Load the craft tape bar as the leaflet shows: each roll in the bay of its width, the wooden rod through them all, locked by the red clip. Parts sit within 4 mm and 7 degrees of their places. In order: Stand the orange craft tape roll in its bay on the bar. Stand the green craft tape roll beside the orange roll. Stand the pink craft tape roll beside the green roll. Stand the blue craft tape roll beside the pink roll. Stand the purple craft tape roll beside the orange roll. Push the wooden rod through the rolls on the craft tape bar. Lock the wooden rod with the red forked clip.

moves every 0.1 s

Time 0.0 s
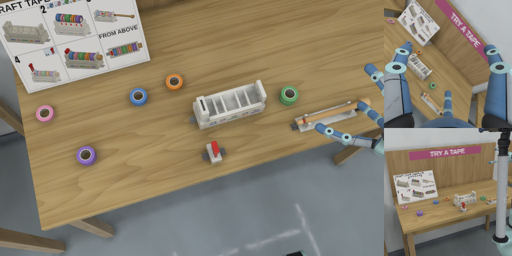C570 R584679328443526578577486562142t500418647i571541647m429541647e572632214

Rt500501500i499499500m501499500
Rt500503500i495497501m505497501
Rt500521506i491495502m509495502
Rt500531507i491495502m509495502
Rt500531505i491495501m509495501
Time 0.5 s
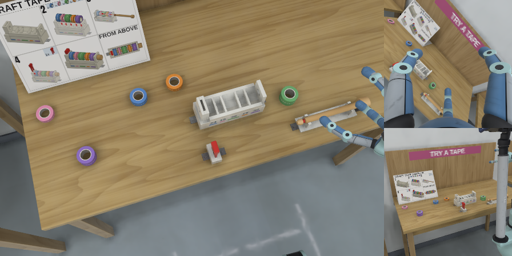C570 R584679328443526578577486562118t500442653i562536649m438536649e572632214

Rt500535500i492496501m508496501
Rt500537494i493496500m507496500
Rt500536489i493496499m507496499
Rt500535483i494496499m506496499
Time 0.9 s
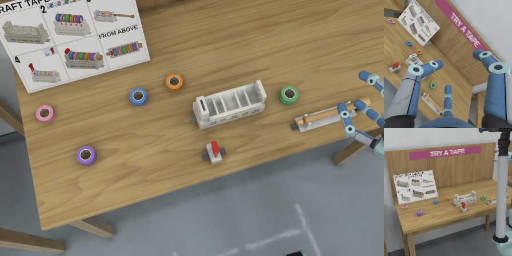C570 R584679328443526578577486562075t500486646i553531649m447531649e572632214

Rt500531479i494496499m506496499
Rt500527475i494496498m506496498
Rt500522477
Rt500517481
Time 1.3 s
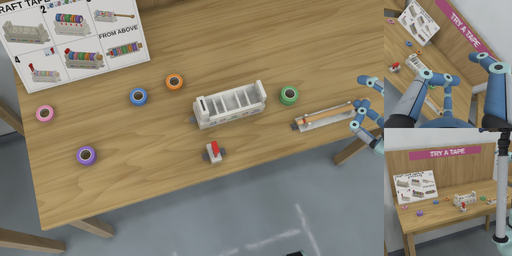C570 R584679328443526578577486562067t500519618i546526647m454526647e572632214

Rt500512486
R492505493497500498500t500506488
R480514482492500495500t500502491
R471520474490500491500
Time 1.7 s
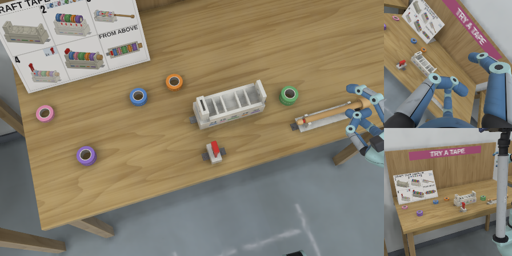C570 R578684324444534576577487563073t500528603i546526646m454526646e570633208

R469522471491500486500t500499495
R472516483495499483500
R476504503500497483500
R476498524503495484500t500500499
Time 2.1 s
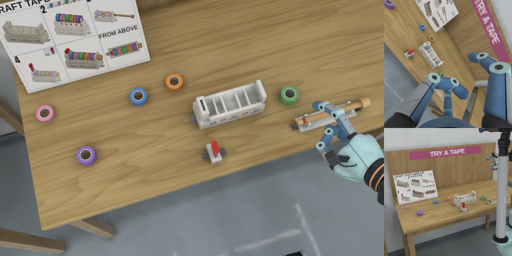C570 R566689320453550573570472565072t500527599i546526646m454526646e576637192

R475498539504494486500
R472503546502493488500
R472511546499493490500t500500501
R473520543497494492500
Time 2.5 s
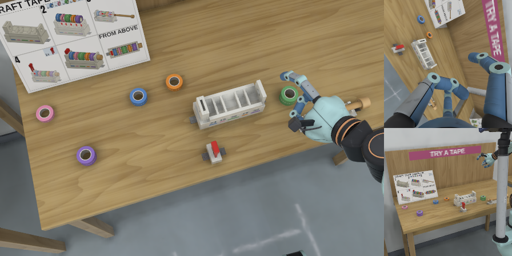C570 R555692339455558568557460571072t500527599i546526646m454526646e588630210

R473527540496495492500t500501502
R473532535495495491500t500501502
R474537530494496491500t500501502
R475542526493498490500
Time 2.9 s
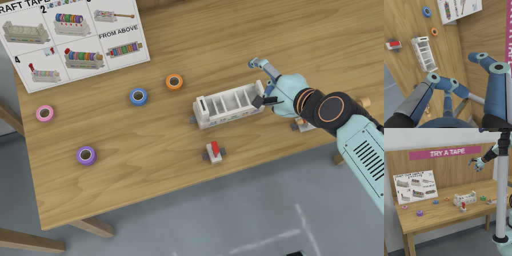C570 R543707354460569560547459578073t500529602i546526646m454526646e587629235

R476544522493499489500t500500501
R476543519495500488500
R477540516497501488500
R478534514499501489500
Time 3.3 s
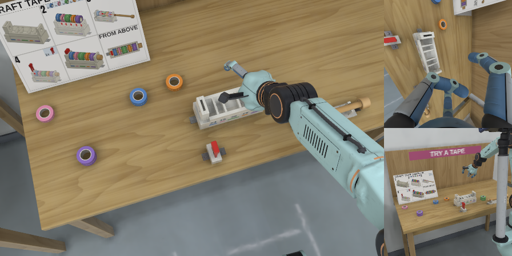C570 R533725362473579555540457581073t500529603i546526646m454526646e580634254

R478529514501502490500
R475525515504502490500
R472521516506501491500
R467521519508500492500
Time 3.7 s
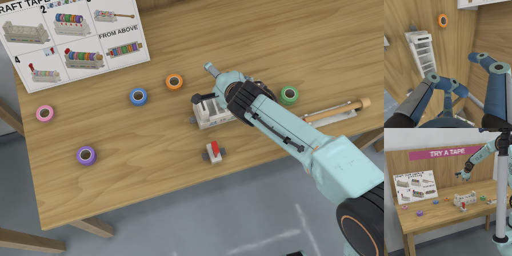C570 R522736369485579560534447578073t500528603i546526646m454526646e570640266

R462523523509499492500
R460527524510498492500
R461530523510498492500
R463534522509498492500
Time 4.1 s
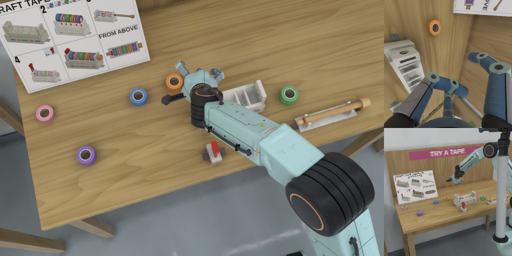C570 R505748379493572569525434571073t500529603i546526646m454526646e556652277

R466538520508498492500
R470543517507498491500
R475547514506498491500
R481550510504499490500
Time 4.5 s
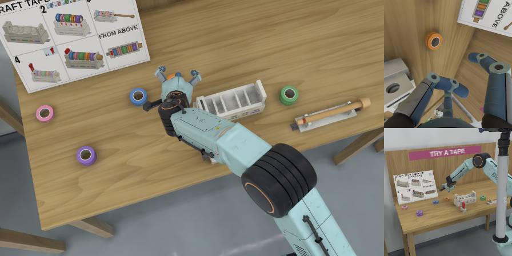C570 R492767386500566575513426565073t500528603i546526646m454526646e541670287

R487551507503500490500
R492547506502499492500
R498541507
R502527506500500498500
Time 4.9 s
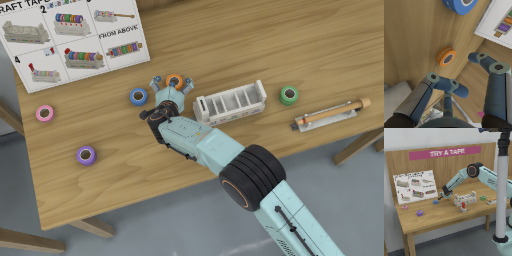C570 R490786389506565576506424564073t500528603i546526646m454526646e533689292

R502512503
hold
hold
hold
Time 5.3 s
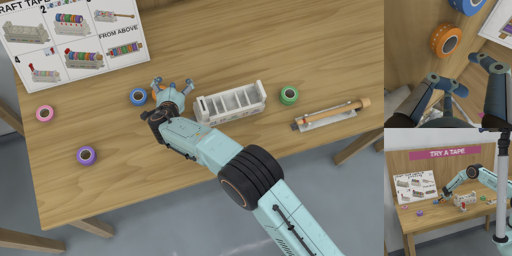C570 R490788389507564576505424564073t500529603i546526646m454526646e532691293

hold
hold
hold
R491498495495505501500
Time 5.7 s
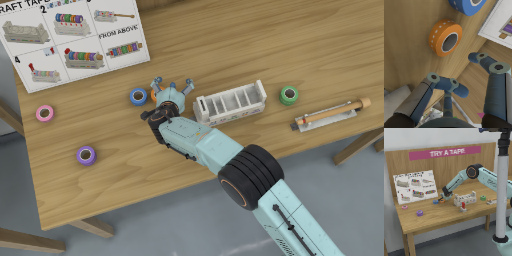C570 R490788389508565575506424565073t500528603i546526646m454526646e532691293

R482496490490511502500
R477495487487512502500
R477495487487512503500
R478496488487512504500
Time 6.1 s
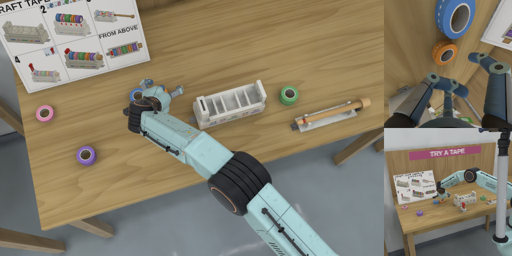C570 R480786383517578560522438575073t500529603i546526646m454526646e527697291

R480497488488511504500
R487498492492507502500
hold
hold
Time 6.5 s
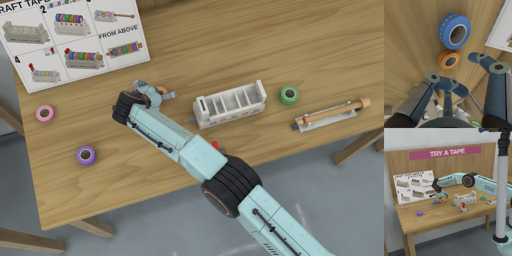C570 R476785380519584551530446579073t500528603i546526646m454526646e524706291

hold
hold
hold
R501512503
R502523505
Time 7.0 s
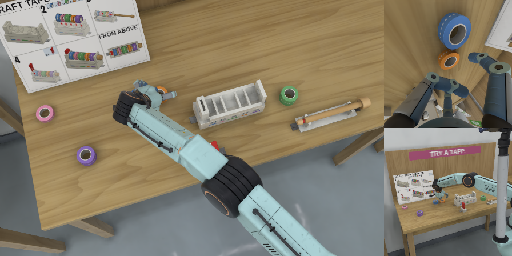C570 R476787380519584551530446578073t500528603i546526646m454526646e524708292

R501525504
R500519503501499500500
R500511501
R500504500
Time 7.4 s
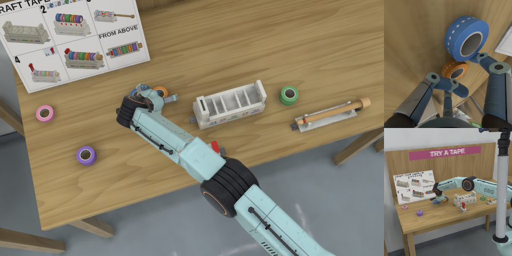C570 R477795382519584551529445578073t500528603i546526646m454526646e524715292

hold
hold
R500500500i492495500m508496500
Ri485491501m515492501
Ri485491500m515492500
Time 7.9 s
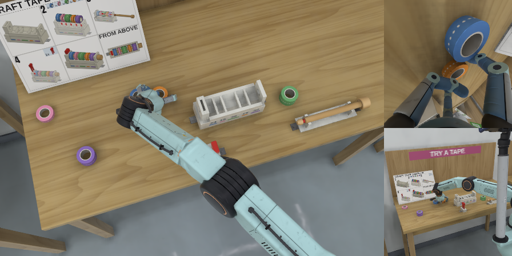C570 R477796382519584551529445578064t500528603i540523647m460523647e524715292

Ri486492500m512493500
Ri488494499m508495500
Ri484493498m513494499
hold
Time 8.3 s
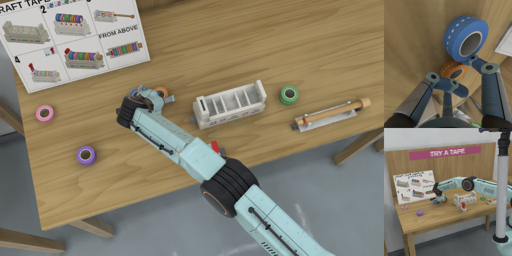C570 R476795382519584552529445578053t500529603i532517648m466518648e524715292

Rm514495498
Ri486495497
hold
Ri486496497
hold
R501500499
R502488499499498497500
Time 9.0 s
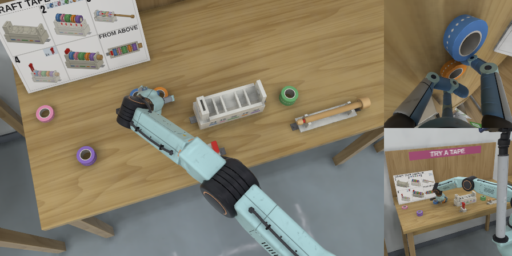C570 R477795382519583552529445578052t500529603i532516648m466517648e524714292

R504475499499495494500
R507471499498491491500
R510477498497488488500
R511480498497488486500
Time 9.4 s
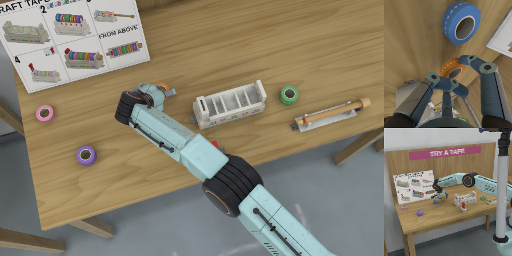C570 R480785381523582552512445582051t500528603i532515648m466515648e525706292

R511480499497488486500
R511481498496488486500
R511480498496488486500
R511481499496489486500
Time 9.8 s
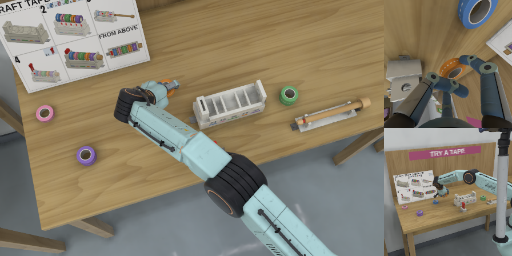C570 R485776380530579553485450585051t500528603i532515648m466515648e526699290

R512481499495489485500
R513481499494489485500
R514481498494489486500
R515483498494490486500
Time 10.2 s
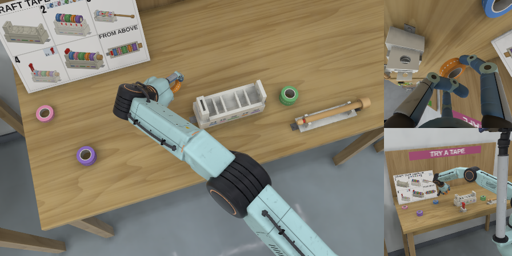C570 R490768380538576552461463584051t500529603i532515648m466515648e527695290

R516484498493490486500
R517486498492490486500
R517486499492490486500
R518489499492490486500
